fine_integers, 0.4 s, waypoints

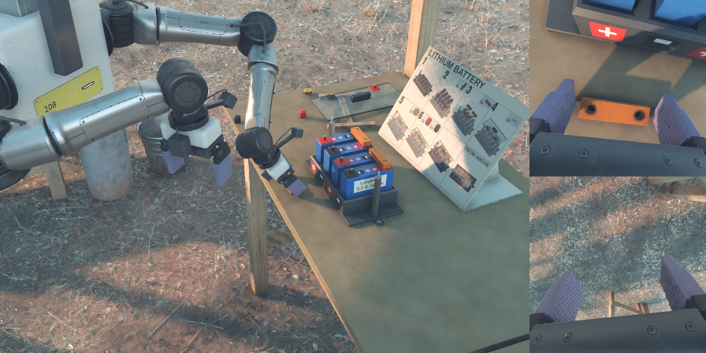R 597 -155 1218, 5 6 -100, 100 6 5, 94. L 524 316 874, 38 46 -80, 77 -63 0, 94. Base. Camera 1184 -848 1843, -44 68 -58, 85 52 -3
59713,-15450,121816,-21490,-22838,-1191,9400,52437,31587,87362,-24886,-11752,-8190,9381,0,0,0

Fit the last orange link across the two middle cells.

59706,-15445,121820,-21489,-22838,-1192,9400,52414,31577,87350,-24883,-11761,-8186,4330,9,-9,0
